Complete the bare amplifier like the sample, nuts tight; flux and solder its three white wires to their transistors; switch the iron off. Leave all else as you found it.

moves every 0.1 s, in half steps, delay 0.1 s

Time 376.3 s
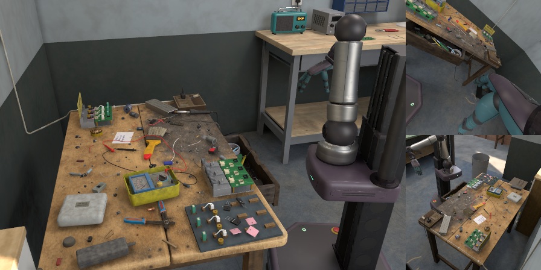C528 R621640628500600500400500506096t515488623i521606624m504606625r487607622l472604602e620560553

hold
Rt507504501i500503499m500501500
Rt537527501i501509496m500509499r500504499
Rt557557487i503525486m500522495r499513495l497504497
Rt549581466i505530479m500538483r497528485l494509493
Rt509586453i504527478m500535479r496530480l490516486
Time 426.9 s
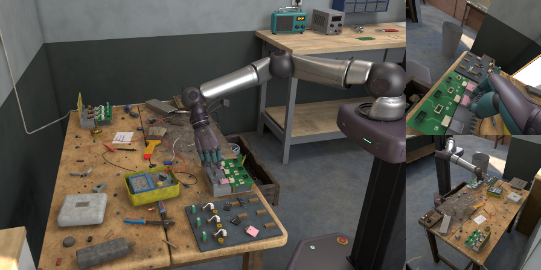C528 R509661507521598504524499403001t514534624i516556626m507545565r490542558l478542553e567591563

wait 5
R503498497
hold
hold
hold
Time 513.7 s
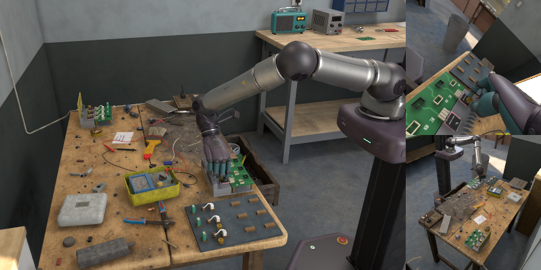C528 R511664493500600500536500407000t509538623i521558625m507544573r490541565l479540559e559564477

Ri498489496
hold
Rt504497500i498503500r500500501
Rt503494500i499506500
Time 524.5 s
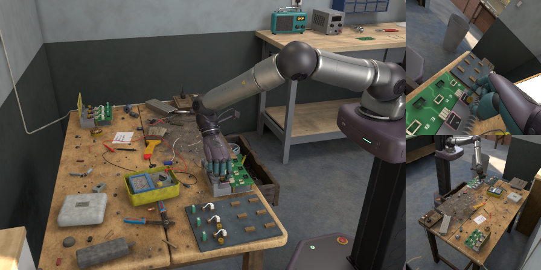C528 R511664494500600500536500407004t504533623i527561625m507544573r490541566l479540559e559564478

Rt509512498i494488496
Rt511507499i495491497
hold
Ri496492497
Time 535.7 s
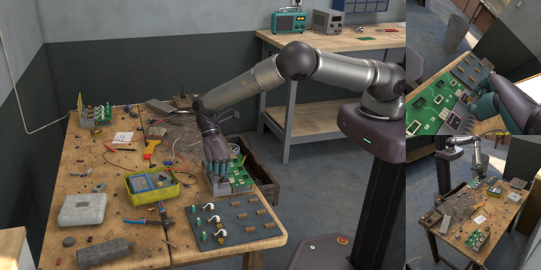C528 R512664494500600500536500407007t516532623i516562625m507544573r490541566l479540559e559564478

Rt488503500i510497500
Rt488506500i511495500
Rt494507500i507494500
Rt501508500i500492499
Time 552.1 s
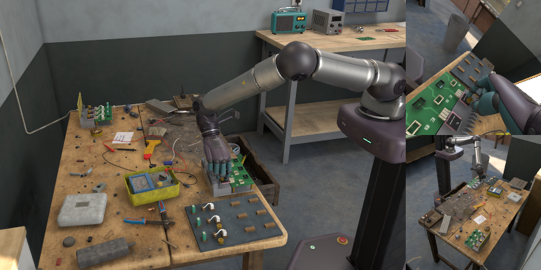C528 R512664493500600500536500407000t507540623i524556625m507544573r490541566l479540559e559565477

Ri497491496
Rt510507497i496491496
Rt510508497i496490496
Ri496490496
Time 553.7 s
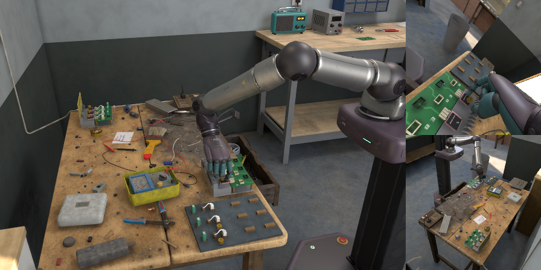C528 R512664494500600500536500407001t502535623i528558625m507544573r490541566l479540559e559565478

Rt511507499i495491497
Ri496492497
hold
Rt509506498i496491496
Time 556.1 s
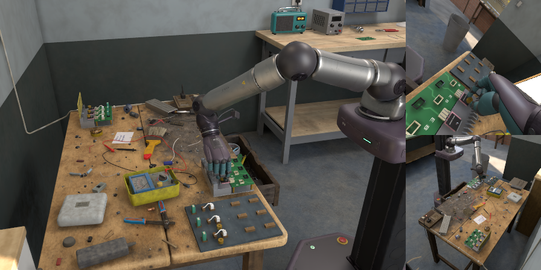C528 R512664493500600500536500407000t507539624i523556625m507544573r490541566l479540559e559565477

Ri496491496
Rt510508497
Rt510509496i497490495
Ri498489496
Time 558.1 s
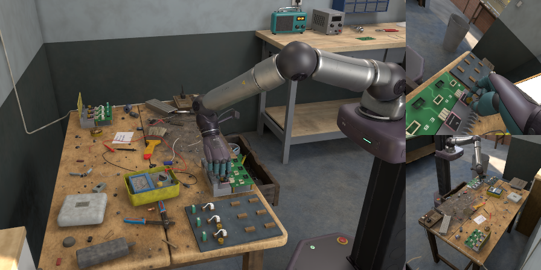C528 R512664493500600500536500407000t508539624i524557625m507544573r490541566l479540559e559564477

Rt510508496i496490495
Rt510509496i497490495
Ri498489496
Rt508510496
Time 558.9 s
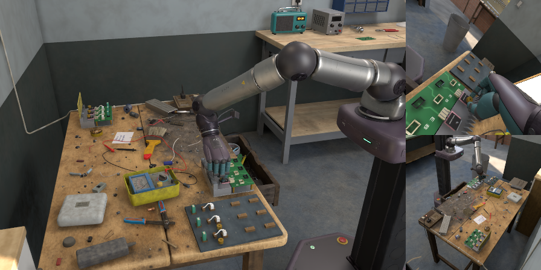C528 R511664493500600500536500407004t515533623i516561625m507544573r490541566l479540559e559565478

Rt492499500i507501500
Rt488503500i511496500
Rt489506500i511494500
Rt495507500i505493500
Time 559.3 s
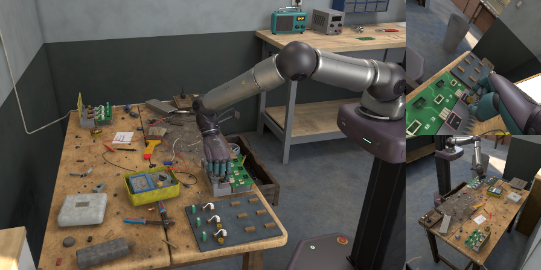C528 R511664494500600500536500407008t508530624i523563625m507544573r490541566l479540559e559564478

Rt503509499i499491498
Rt508512499i494488497
Rt509511498i494488496
Rt509506499i496492497
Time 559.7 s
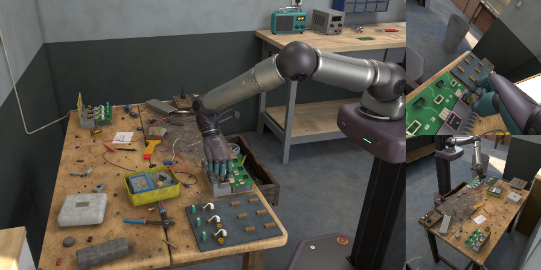C528 R512664493500600500536500407000t506540623i526555625m507544573r490541566l479540559e559564478

Ri496492497
Rt510506498i496492496
hold
Rt510508497i496490496
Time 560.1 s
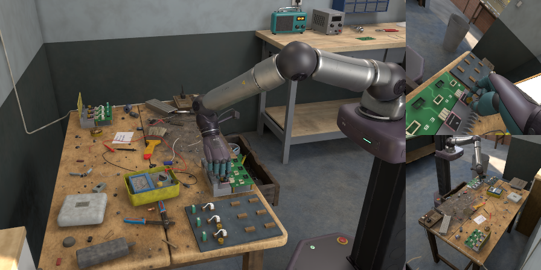C528 R511664493500600500536500407000t508539624i523557625m507544573r490541566l479540559e559564477

Rt510508496
Rt510509496i497489496
hold
hold
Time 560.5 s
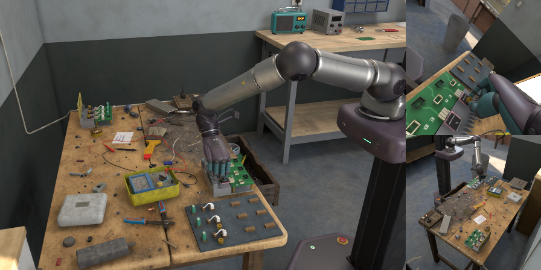C528 R511664493500600500536500407000t512536623i517558625m507544573r490541566l479540559e559565477

Rt504496501i499504500
Rt504493500i499506500
Rt502494500
Rt495497500i504502500
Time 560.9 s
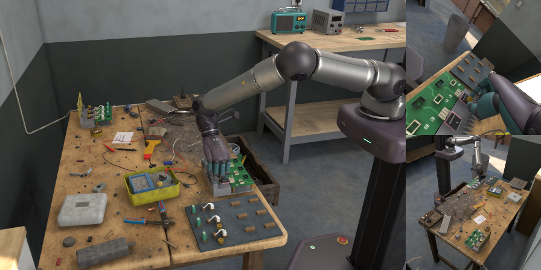C528 R511664494500600500536500407007t516532624i516563625m507544573r490541566l479540559e559564478

Rt489501500i509498500
Rt487505500i511495500
Rt492507500i508494500
Rt500509500i502493499
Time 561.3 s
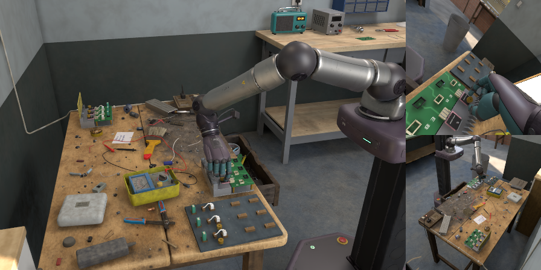C528 R511664494500600500536500407005t504533624i526560625m507544573r490541566l479540559e559565478

Rt507511499i496489497
Rt510512498i494488496
Rt509506499i495491497
Rt509505499i496492497
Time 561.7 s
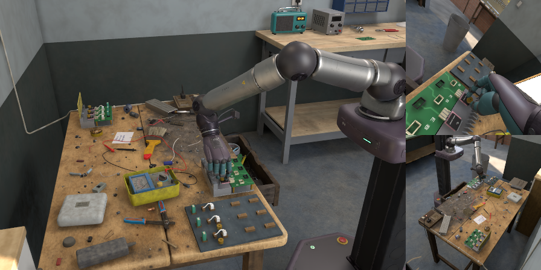C528 R512664493500600500536500407000t506540624i526555625m507544573r490541566l479540559e559565477

Rt509505498i496492496
Rt510506497i496491496
Rt510507497i496491496
Rt510508497i496490496
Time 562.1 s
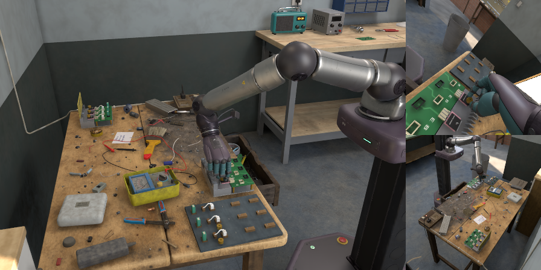C528 R511664493500600500536500407000t509538623i522557625m507544573r490541566l479540559e559565477

hold
Rt509510496i498489496
Rt508511496
Rt504497500i498503500
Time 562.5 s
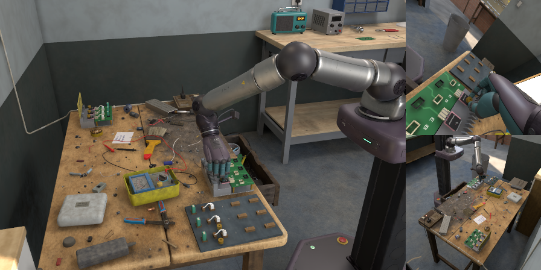C528 R511664493500600500536500407000t512536623i517558625m507544573r490541566l479540559e559565477

Rt503494500i499506500
Rt502494500i499506500
Rt498496500i503503500
Rt492500500i508500500
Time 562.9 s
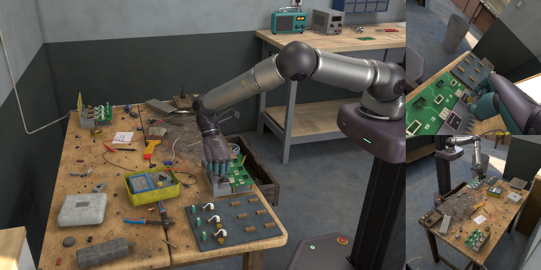C528 R512664494500600500536500407008t516531623i515563625m507544573r490541566l479540559e559564478

Rt488504500i511496500
Rt489506500i510494500
Rt496508500i504493499
Rt504510499i498490498
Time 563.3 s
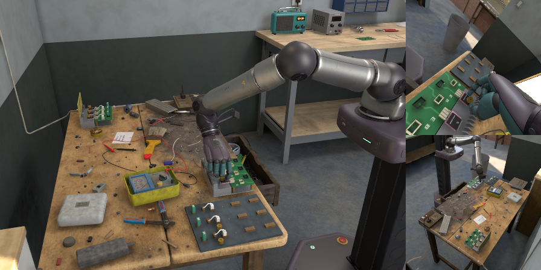C528 R511664494500600500536500407005t504533624i527561625m507544573r490541566l479540559e559565478

R502500501t509512498i494488496
Rt510507499i494491497
Rt509505499
Ri496492497
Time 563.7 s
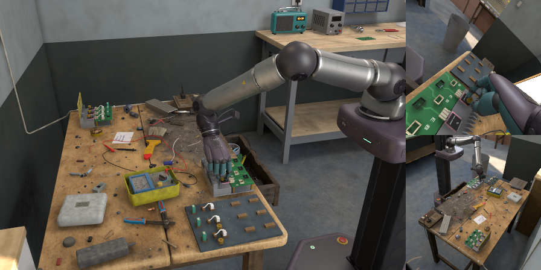C528 R512664493500600500536500407000t507540623i524556625m507544573r490541566l479540559e559565477

Rt509507498
Rt509508497i496491496
Rt509508497
Rt509509496i496489496
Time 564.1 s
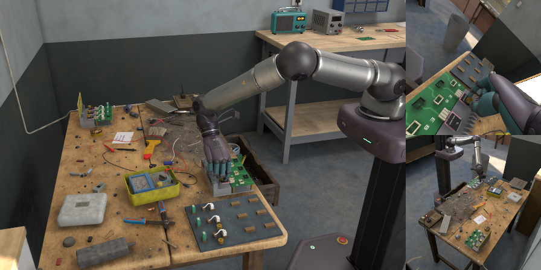C528 R512664493500600500536500407000t510537624i521558625m507544573r490541566l479540559e559565478

Rt508511496
hold
Rt502499500i499501500
Rt501496500i499504500
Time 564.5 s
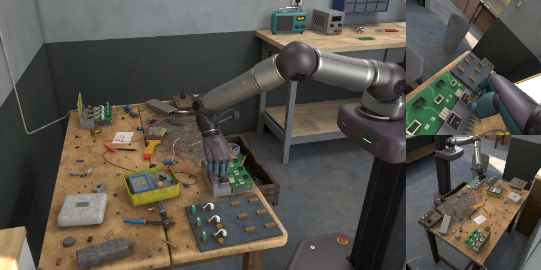C528 R511665494500600500536500407001t515535624i516559625m507544573r490541566l479540559e559565478

Rt501494500i499505500
Rt499496500i501504500
Rt494498500i506501500
Rt489503500i511497500
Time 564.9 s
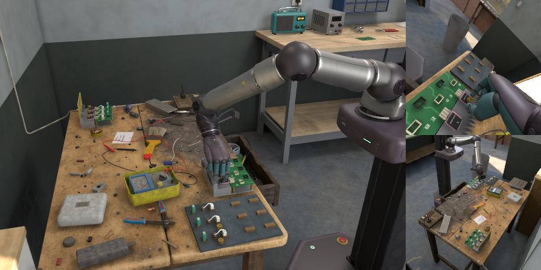C528 R511665494500600500536500407009t516530624i515564625m507544573r490541566l479540559e559565478

Rt488506500i511494500
Rt493507499i506494499
Rt501509499i500492498
Rt507511499i495489497
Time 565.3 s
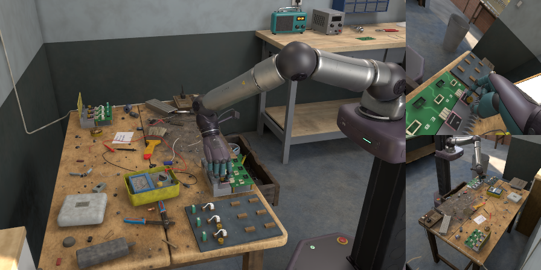C528 R511665494500600500536500407002t503535624i528559625m507544573r490541566l479540559e559565478

Rt509511498i494488496
Rt509505499i495492497
hold
Rt509506498
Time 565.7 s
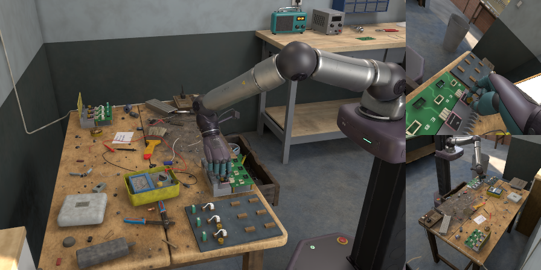C528 R512665493500600500536500407000t507539624i524556625m507544573r490541566l479540559e559565478

Rt509507497i496492496
Rt510508497i496491496
Ri496490496
Rt509511496i497489496
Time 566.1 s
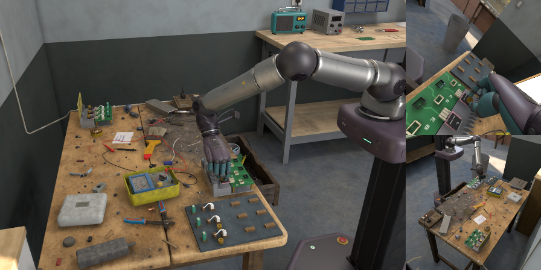C528 R512665493500600500536500407000t510537624i520558625m507544573r490541566l479540559e559565478

Rt508511496
hold
Rt503497500i500503500
Rt502494500i499506500
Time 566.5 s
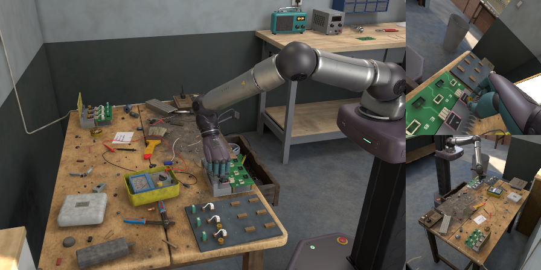C528 R511665493500600500536500407001t515535624i516559625m507544573r490541566l479540559e559565478

Rt501494500
Rt496497500i504503500
Rt490501500i509499500
Rt487505500i511495500
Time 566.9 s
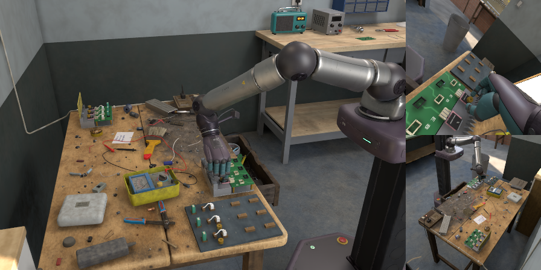C528 R512665494500600500536500407010t515530624i516564625m507544573r490541566l479540559e559565478

Rt490507500i508493500
Rt498508499i503493499
Rt506510499i497490498
Rt510511498i495488496
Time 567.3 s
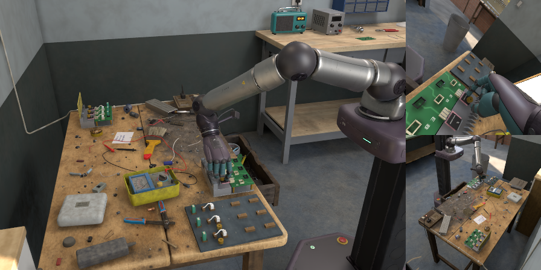C528 R512665494500600500536500407000t504538624i527557625m507544573r490541566l479540559e559565478

Rt510506499i495491497
hold
Ri495492497
Rt509507498i496491496
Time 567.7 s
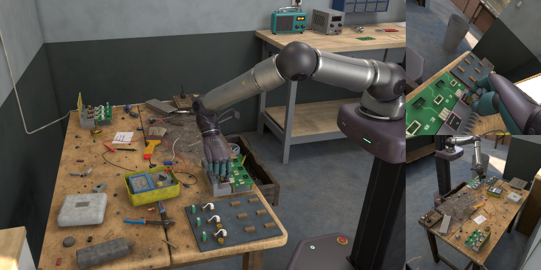C528 R512665493500600500536500407000t507539624i525556625m507544573r490541566l479540559e559565477

Rt510508497i496491496
Ri496490495
Rt510509496
Ri498489496
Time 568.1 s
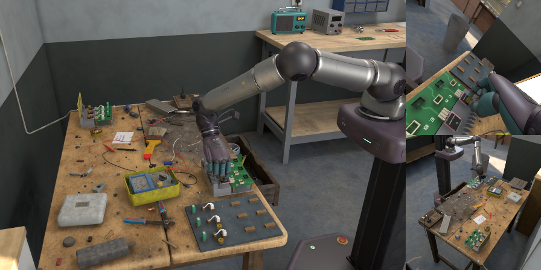C528 R511665493500600500536500407000t510538623i520558625m507544573r490541566l479540559e559565477

Rt509510496
Rt505497500i498502500
Rt504494500i498505500
Rt503494500i499506500
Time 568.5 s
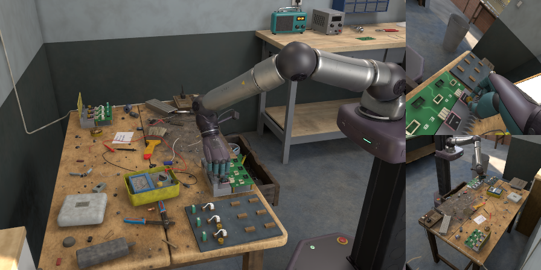C528 R511665493500600500536500407003t514534623i516560625m507544573r490541566l479540559e559565478

Rt499496500i502504500
Rt492499500i507501500
Rt488503500i511497500
Rt488506500i510494500
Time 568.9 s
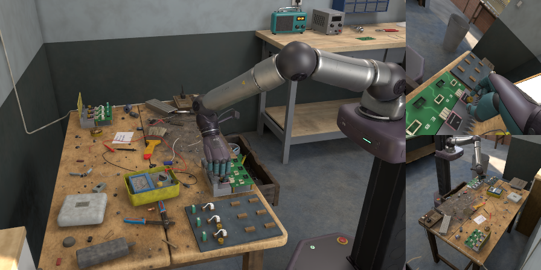C528 R511665494500600500536500407010t513530623i518564625m507544573r490541566l479540559e559565478

Rt495507500i505493499
Rt503509499i499491498
Rt509512499i495488497
Rt509511498i494488497
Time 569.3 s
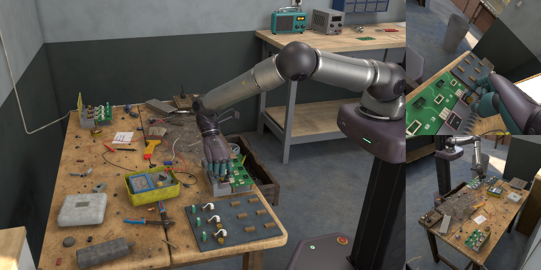C528 R512665494500600500536500407000t504537623i527557624m507544573r490541566l479540559e559565478

Rt509506499i495492497
hold
Rt510506498
Ri496491496
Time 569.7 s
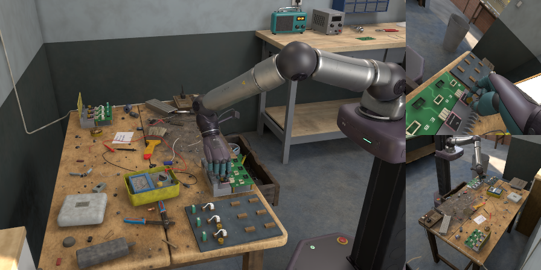C528 R512664493500600500536500407000t507540623i524556625m507544573r490541566l479540559e559565477

Rt510507497
Rt511508497i496490496
Rt510509496i497489495
Ri498489496
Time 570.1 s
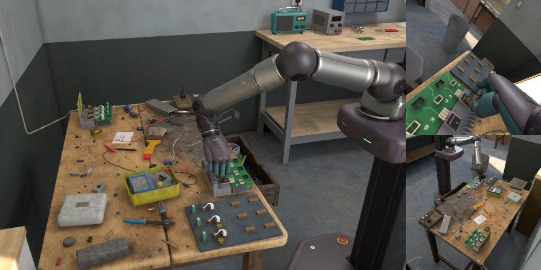C528 R511665493500600500536500407000t510537623i519558625m507544573r490541566l479540559e559565478

hold
Rt505506498i501493498
Rt504498500i500501500
Rt504493501i499506500
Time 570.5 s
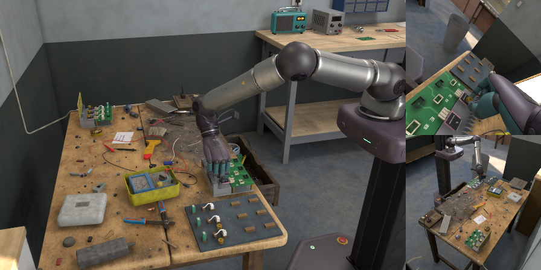C528 R511665493500600500536500407000t512536623i516559625m507544573r490541566l479540559e559565478

hold
hold
Rt500498500
Rt499499500i501501500
